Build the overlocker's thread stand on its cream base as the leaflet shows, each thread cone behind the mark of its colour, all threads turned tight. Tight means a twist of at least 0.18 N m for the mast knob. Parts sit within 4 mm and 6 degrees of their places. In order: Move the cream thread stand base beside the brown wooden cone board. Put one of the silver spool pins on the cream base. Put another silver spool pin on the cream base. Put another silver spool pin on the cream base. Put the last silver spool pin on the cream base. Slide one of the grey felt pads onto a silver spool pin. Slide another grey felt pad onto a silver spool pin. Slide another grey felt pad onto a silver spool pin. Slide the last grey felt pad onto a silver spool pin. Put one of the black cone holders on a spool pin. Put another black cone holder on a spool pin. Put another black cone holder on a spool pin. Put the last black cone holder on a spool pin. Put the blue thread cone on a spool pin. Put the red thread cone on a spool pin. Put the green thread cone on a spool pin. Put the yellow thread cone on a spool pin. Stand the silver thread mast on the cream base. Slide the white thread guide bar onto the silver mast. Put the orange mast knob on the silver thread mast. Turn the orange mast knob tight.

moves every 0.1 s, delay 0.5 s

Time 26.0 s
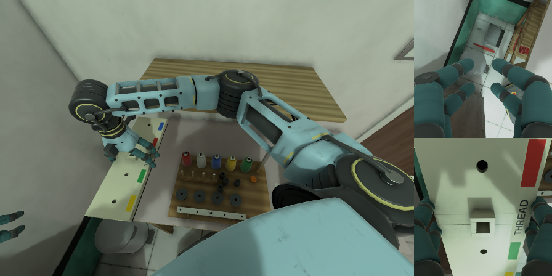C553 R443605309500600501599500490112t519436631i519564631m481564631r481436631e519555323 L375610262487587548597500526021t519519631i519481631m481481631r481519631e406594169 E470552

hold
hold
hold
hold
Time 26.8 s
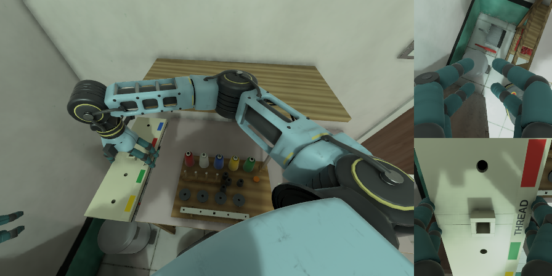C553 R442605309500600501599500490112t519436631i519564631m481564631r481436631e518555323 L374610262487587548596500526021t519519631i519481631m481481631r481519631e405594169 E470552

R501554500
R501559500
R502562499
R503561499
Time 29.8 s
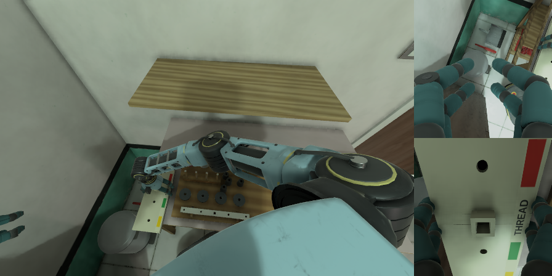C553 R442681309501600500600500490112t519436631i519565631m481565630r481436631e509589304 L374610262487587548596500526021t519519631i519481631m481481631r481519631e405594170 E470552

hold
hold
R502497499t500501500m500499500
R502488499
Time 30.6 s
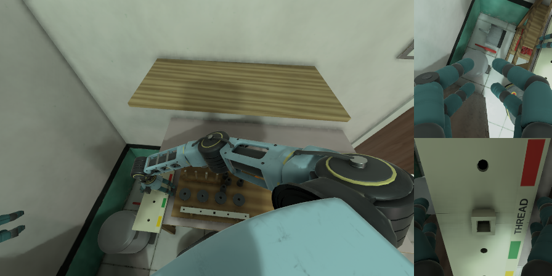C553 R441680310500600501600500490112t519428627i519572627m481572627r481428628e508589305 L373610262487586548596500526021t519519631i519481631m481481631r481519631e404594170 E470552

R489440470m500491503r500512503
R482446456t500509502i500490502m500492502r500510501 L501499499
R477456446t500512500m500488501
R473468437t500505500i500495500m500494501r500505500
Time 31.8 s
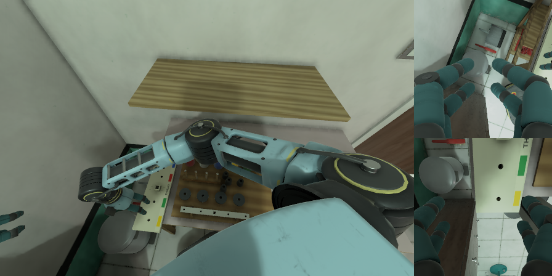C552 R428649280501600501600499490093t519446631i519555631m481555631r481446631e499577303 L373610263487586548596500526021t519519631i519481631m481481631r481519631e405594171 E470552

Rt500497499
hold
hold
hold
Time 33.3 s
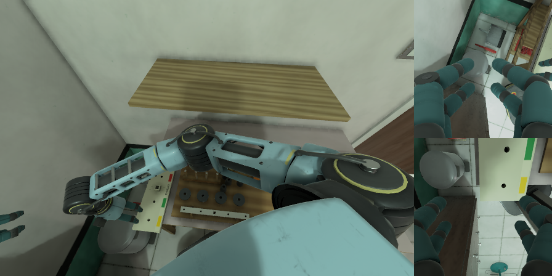C552 R426648276500600501600500490089t519447631i519553631m481552631r481447631e497577300 L374610263487586548596500526021t519519631i519481631m481481631r481519631e405594171 E470552

B489471425
B489470422
B489470422
B490471426
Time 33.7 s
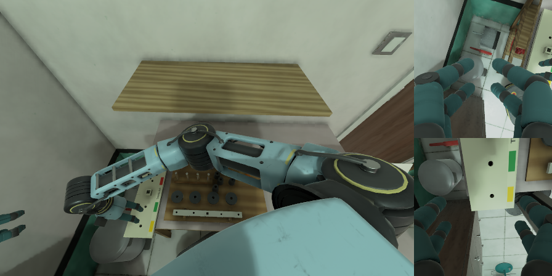C552 R426648277500600501600500490089t519447631i519553631m481552631r481447631e501577302 L374610263487586549597500526021t519519631i519481631m481481631r481519631e405594174 E470552

B491474433
B492477443
B494482454
B496488468
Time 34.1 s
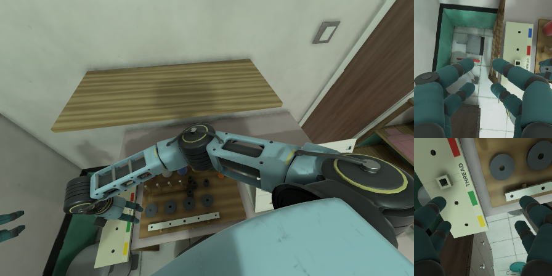C553 R426648276500600501600500490089t519447631i519553631m481552631r481447631e501577301 L374610262487587548596500526021t519519631i519481631m481481631r481519631e405594173 E470552

B498494483
hold
hold
hold
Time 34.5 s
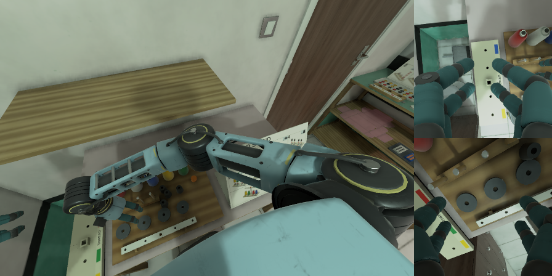C553 R425648276500600500600500490089t519447631i519553631m481552631r481447631e498577300 L373610262487587548596500526021t519519631i519481631m481481631r481519631e404594171 E470552

hold
hold
E503500
E520503
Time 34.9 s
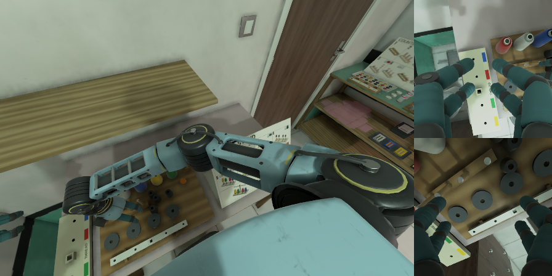C553 R425648276500600501600500490089t519447631i519553631m481552631r481447631e496577300 L373610262487587548596500526021t519519631i519481631m481481631r481519631e404594170 E470552

E550506
E585511
E615514
E631516
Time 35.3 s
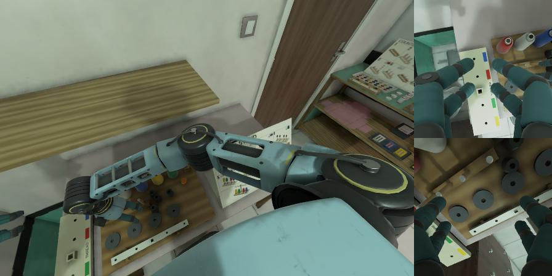C552 R426648277500600501600500490089t519447631i519553631m481552631r481447631e497577300 L374610263487586548596500526021t519519631i519481631m481481631r481519631e404594170 E470552

E630516
E613514
E580510
hold
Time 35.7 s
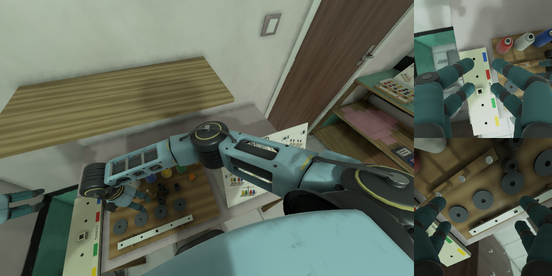C554 R434648288501600501597500475089t519447631i519553631m481552631r481447631e508576300 L380610282494586550599500511021t519519631i519481631m481481631r481519631e397594186 E479553

hold
hold
hold
hold
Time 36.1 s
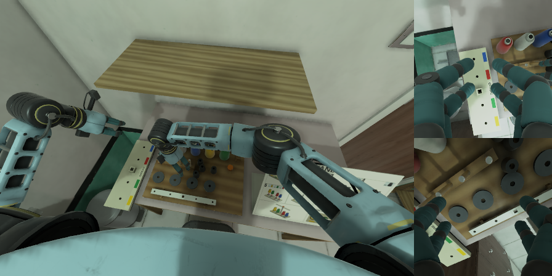C558 R476646316501600500568500426089t519447631i519553631m481552631r481447631e545575286 L428608340522586545589500455021t519519631i519481631m481481631r481519631e389592251 E512557

hold
hold
L500500497499499500500
L498502492495495499500e496495500
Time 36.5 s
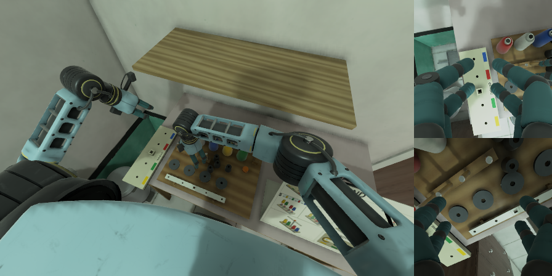C559 R485646318501600500559500420089t519447631i519553631m481552631r481447631e550575281 L440608347527586542584500446021t519519631i519481631m481481631r481519631e392592263 E518558

L494505482488487499500e491488498
L489508470480477499500e485479498
L485510459473466500500e481471498
L483510451468459503500e479464502
L483508447468456506500e479460503
L485505449471458510500e482461507
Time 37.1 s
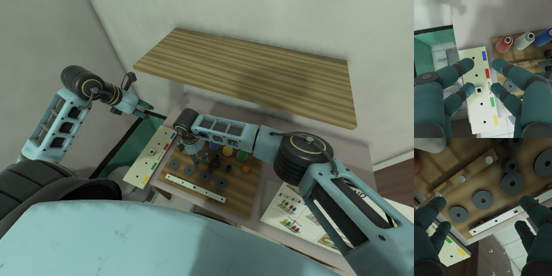C559 R485646318501600500559500420089t519447631i519553631m481552631r481447631e550575281 L439609346526588540586497450021t519519631i519481631m481481631r481519631e391591262 E518558

L488502457477464511500e487467508
L492500469484474509500e492476508
L495500482490485506500
hold
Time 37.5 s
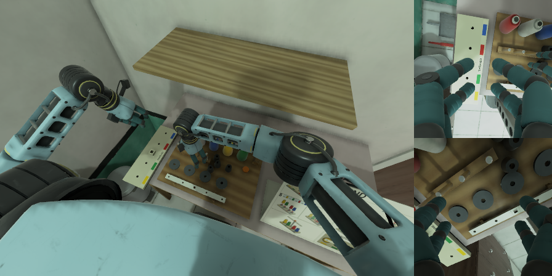C559 R485646318501600500559500420089t519447631i519553631m481552631r481447631e550575281 L434612332514597520599488487021t519519631i519481631m481481631r481519631e386582261 E518558

L499499496
hold
hold
hold
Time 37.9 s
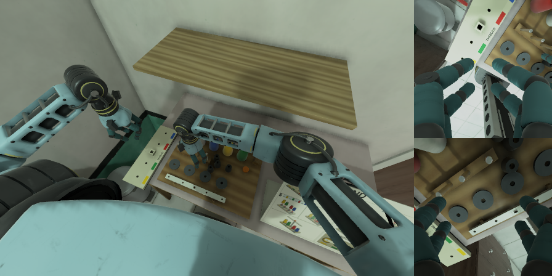C559 R485646318501600500559500420089t519447631i519553631m481552631r481447631e550575281 L431613321501600502598498521021t519519631i519481631m481481631r481519631e382574263 E518558

hold
hold
L502499498
hold
hold
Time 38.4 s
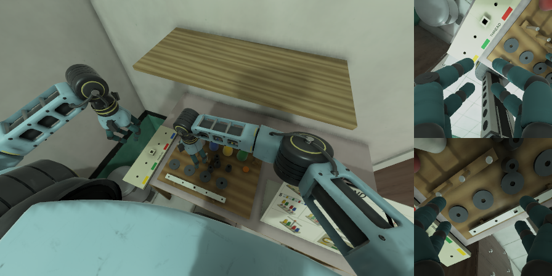C559 R485646318501600500559500420089t519447631i519553631m481552631r481447631e550575281 L430613321500600500597500523021t519519631i519481631m481481631r481519631e382573263 E518558

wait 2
R506485496500501500500t500512500i500489500m500489500r500512500 L508506502500508500500
R512471494500503500500 L516514507500517500500
R518455492500504500500t500512500i500489500m500489500r500512500 L527526513500529500500
R523448490500505500500t500512500i500489500m500489500r500511500 L535535517501538500500
R524444490500505500500t500512500i500489500m500489500r500512500 L537542518501543500500e518404569
R524444489500506500500t500512500i500489500m500489500r500512500 L535544519501544500500e537400577
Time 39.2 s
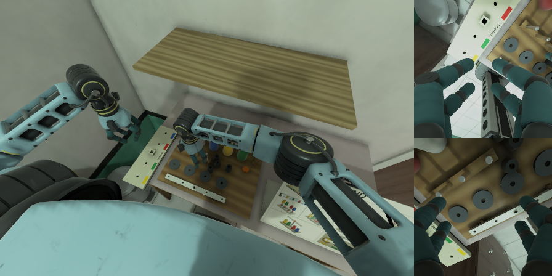C559 R485646318501600500559500420089t519447631i519553631m481552631r481447631e551574281 L431613320500600500597500522021t519519631i519481631m481481631r481519631e382573264 E518558

R525443489499506500500t500511500i500488500m500488500r500512500 L536546519501545500500e553422577
R527442488499506500500t500505500i500489500m500489500r500507500 L541548520500547499500e567454575
R531444487499506499500t500504500i500494500m500494500r500505500 L545549519500548498500e573475568
R536448485499507499500i500497499m500498499 L545549519500548498500e571493558
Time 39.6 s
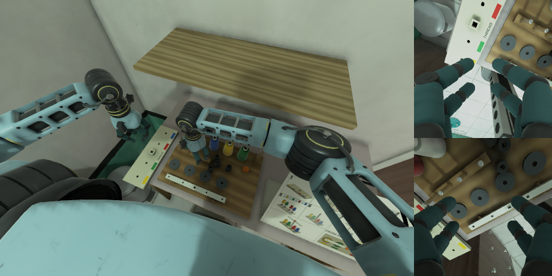C559 R490633316500600501556500417059t519464631i519539632m481539631r481462631e561569283 L439621325500600499600500493021t519519631i519481631m481481631r481519631e382556278 E518558

R544455483499507499500t500508498i500490497m500491497r500511497 L538544515501539497500e561505544
R550463481499507500500t500502500i500495499m500496499r500504499 L529539509501529498500e554506533
R556473479500507500500t500499500i500499500m500499500r500501500 L518527504501517498500e540503521
R559482478500508499500t500497501e553492477 Le526500512
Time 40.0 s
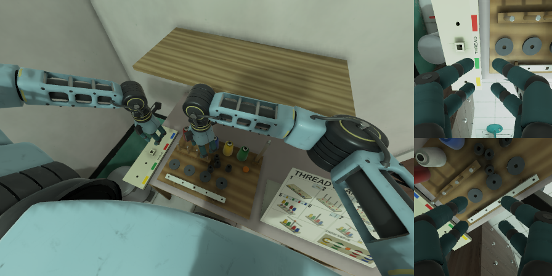C559 R497616313500600501551501414036t519475631i519527632m481526632r481473631e570562284 L448635331498600500586502449021t519519631i519481631m481481631r481519631e400535301 E518558

R562490478499508499500m500502501e556488471 L504506500
R562495478499508499500e555490466
R563498478499507499500e552492462
R563500478499507499500
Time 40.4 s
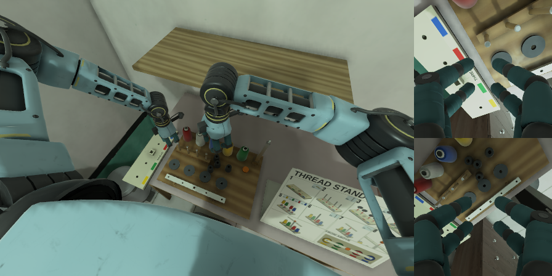C559 R510603308500600500544500410024t519479630i519520630m481521630r481480630e583558280 L459648336499600500559500419021t519519631i519481631m481481631r481519631e417535313 E518558

R563500478499507500500
R563500478499507500500
R563500478499507500500
R563500478499507499500
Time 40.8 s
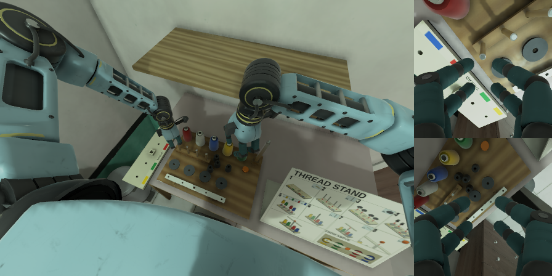C559 R528600302500600501537501407029t519477631i519522631m481523631r481478631e600555271 L460651337500600500555500417021t519519631i519481631m481481631r481519631e420535315 E518558

R563500478499507499500
R563500478499507499500
R563500478499508499500
R563500478499508499500
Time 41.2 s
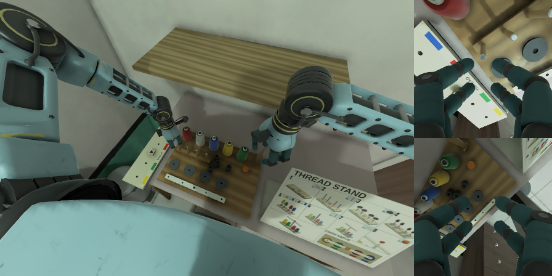C559 R547599297500600501530501405029t519477631i519523631m481523631r481477631e614555256 L460651337500600500555500417021t519519631i519481631m481481631r481519631e420535314 E518558

R562500478500507499500
R560500478500507499500
R554500480500506499500
R546499483500505499500
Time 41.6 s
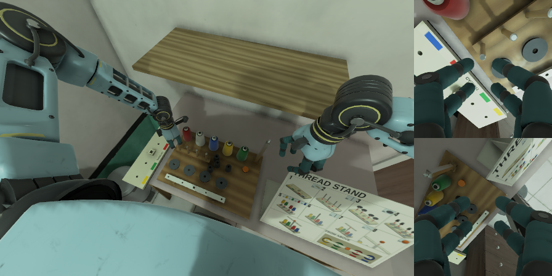C559 R566600291500600500523500403029t519477631i519523631m481523631r481477631e623554237 L460651337500600500555500417021t519519631i519481631m481481631r481519631e420535315 E518558

R532499488
R518500493499502500500
hold
hold
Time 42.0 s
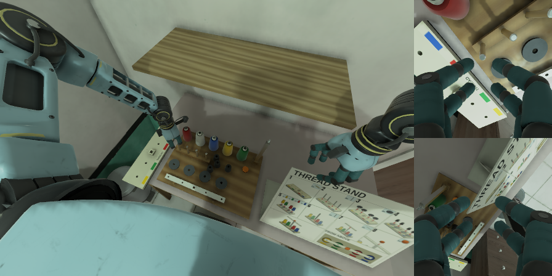C559 R585600285500600500515500401029t519477631i519523631m481523631r481477631e626552219 L460651337500600500555500417021t519519631i519481631m481481631r481519631e420535315 E518558

hold
hold
hold
hold
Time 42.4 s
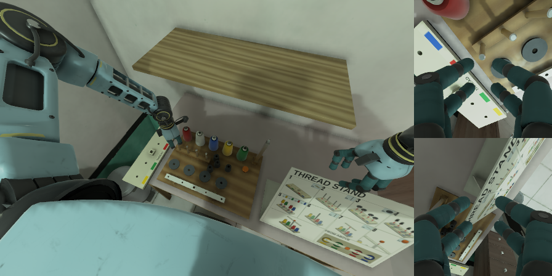C558 R595600281500600500512500401029t519477631i519523631m481523631r481477631e626551212 L460651337500600500555500417021t519519631i519481631m481481631r481519631e420535315 E518558

R498499500 L498500499
hold
hold
hold
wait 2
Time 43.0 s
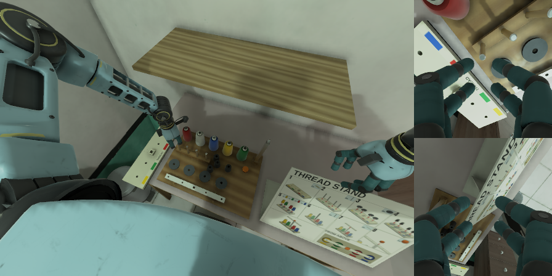C559 R595600281500600499512499401029t519477631i519523631m481523631r481477631e626551212 L460651337500600500555500417021t519519631i519481631m481481631r481519631e420535315 E518558

hold
hold
R499500499
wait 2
L499510498500501500500e522497507
L498514499e531494509
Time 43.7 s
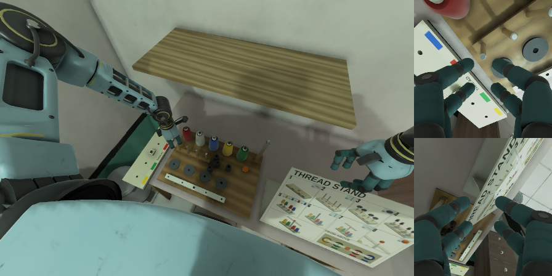C559 R595600282500600499512499401029t519477631i519523631m481523631r481477631e626551212 L460651337500600500555500417021t519519631i519481631m481481631r481519631e419535315 E518558

L498513499e529494508
Le516496504
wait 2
L499500499
hold
L500498499
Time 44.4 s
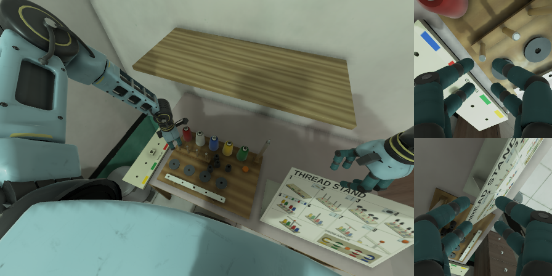C559 R595600282500600499512499401029t519477631i519523631m481523631r481477631e626551212 L460655337500600500554500416021t519519631i519481631m481481631r481519631e427533317 E518558

L499487497e487495495
L497474492e472491488
L492463481e459484480
L487458471
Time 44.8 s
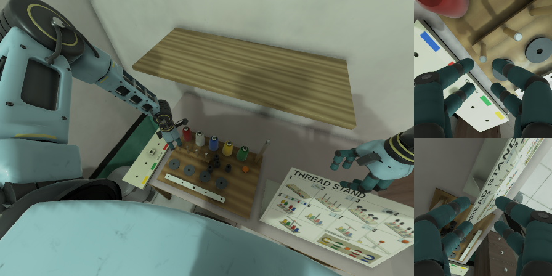C559 R595600281500600499512499401029t519477631i519523631m481523631r481477631e626551212 L459655337500600500554500416021t519519631i519481631m481481631r481519631e428533317 E518558

L486462467
L488469470
L493481479
L496490488499500500500
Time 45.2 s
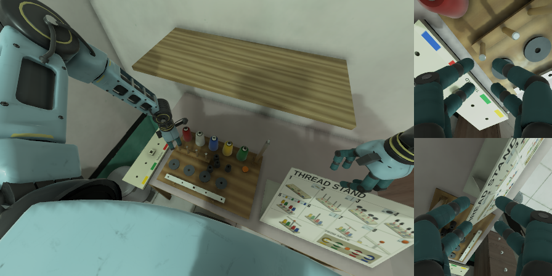C559 R595600281500600499512499401029t519477631i519523631m481523631r481477631e626551212 L459651335500600500554500416021t519519631i519481631m481481631r481519631e421531314 E518558

hold
hold
hold
hold
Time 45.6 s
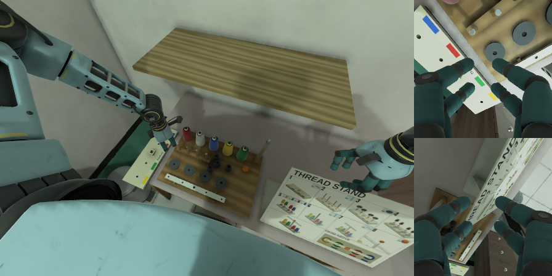C558 R595600282500600499512499401029t519477631i519523631m481523631r481477631e626551213 L456640327500600501554501416021t519519631i519481631m481481631r481519631e412524307 E518558

hold
hold
L497498501501500500500
L489496506502499501500e491500494
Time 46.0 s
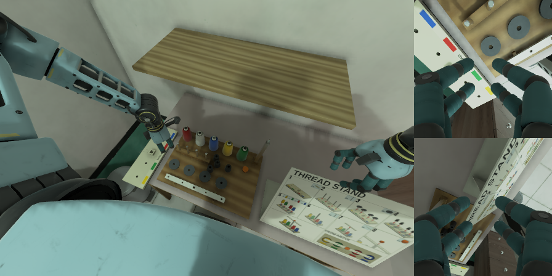C559 R595600282500600499512499401029t519477631i519523631m481523631r481477631e626551212 L455638325500600500554500416021t519519631i519481631m481481631r481519631e411523306 E518558

L476492513504497503500e480502487
L462488519505495505500e468506479
L449485521506493507500e458512470
L441485519505491508500e450522462
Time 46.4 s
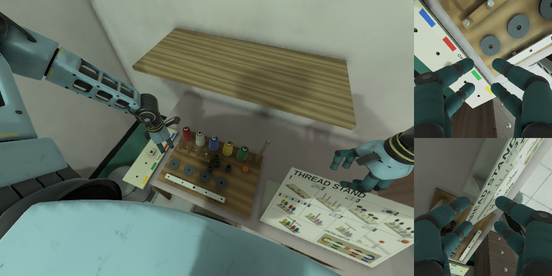C558 R595600282500600499512499401029t519477631i519523631m481523631r481477631e626551212 L455638325500600500554500416021t519519631i519481631m481481631r481519631e411523306 E518558

L438489514504491508500e448533457
L444495507501491506500e450547455
L456504501500492504500e456562455
L475513496498493501500e467576461
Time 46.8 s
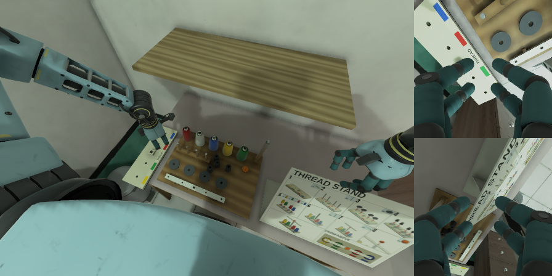C559 R595600282500600499512499401029t519477631i519523631m481523631r481477631e626551212 L446635330496600504558506418021t519519631i519481631m481481631r481519631e402525300 E518558

L496521495497495498500e481587470
L519525495496499496500e496594480
L538524496496503495500
L554520499496507495500
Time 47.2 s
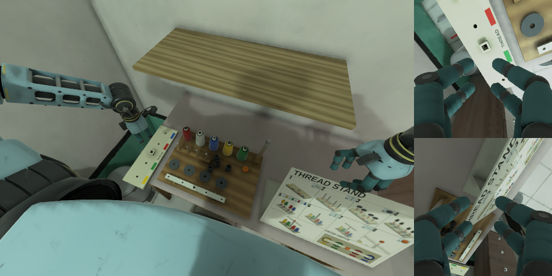C558 R595600282500600499512499401029t519477631i519523631m481523631r481477631e626551212 L428633334490599506565511425021t519519631i519481631m481481631r481519631e387536287 E518558

L564513501497509495500e535580509
L566506502498511496500e540567515
L563500502499511496500e540552516
L553497502500510497500e535538515
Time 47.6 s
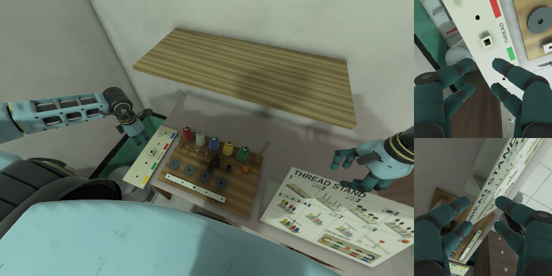C558 R595600282500600499512499401029t519477631i519523631m481523631r481477631e627551213 L429639333493600502568506427021t519519631i519481631m481481631r481519631e383563279 E518558

L539496501501508498500e527525512
L524497500
hold
hold
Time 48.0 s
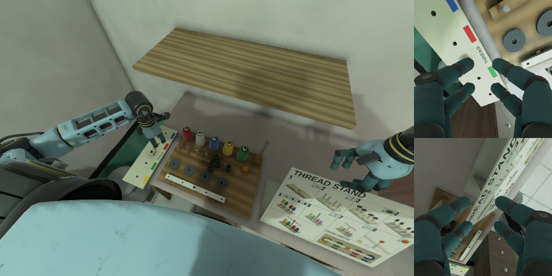C558 R595600282500600499512499401029t519477631i519523631m481523631r481477631e626551213 L448643334498600500560501420021t519519631i519481631m481481631r481519631e393585282 E518558

L501499500500500499500
hold
hold
hold
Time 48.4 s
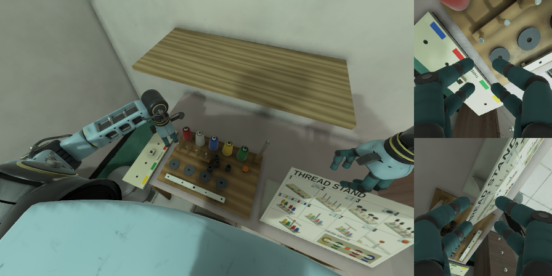C558 R595600282500600499512499401029t519477631i519523631m481523631r481477631e626551212 L458642334499600500554501416021t519519631i519481631m481481631r481519631e400591285 E518558

L501509503
L502519506
L503526507
L503527506
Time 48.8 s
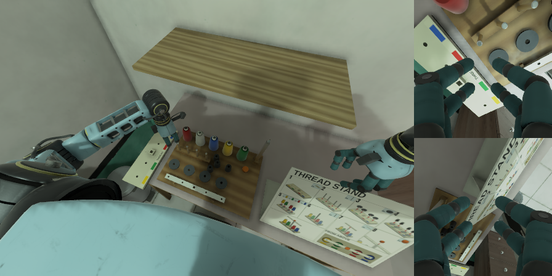C558 R595600282500600499512499401029t519477631i519523631m481523631r481477631e626551212 L459642334500600500554500416021t519519631i519481631m481481631r481519631e400591285 E518558

L501520503
hold
hold
hold
hold
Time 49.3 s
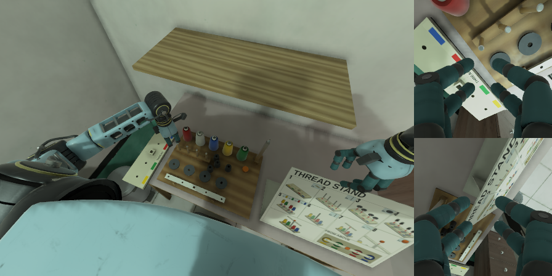C558 R595600282500600499512499401029t519477631i519523631m481523631r481477631e626551213 L459646336500600500554500416021t519519631i519481631m481481631r481519631e402593285 E518558

hold
L500500500e505507497
Le511515491
Le517523485
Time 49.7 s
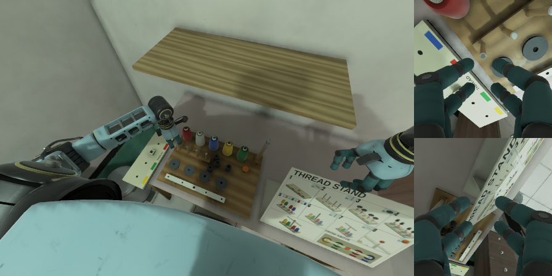C558 R595600282500600499512499401029t519477631i519523631m481523631r481477631e626551212 L460651337500600500554500416021t519519631i519481631m481481631r481519631e403594285 E518558

Le521527482
hold
hold
L499500499500500500500
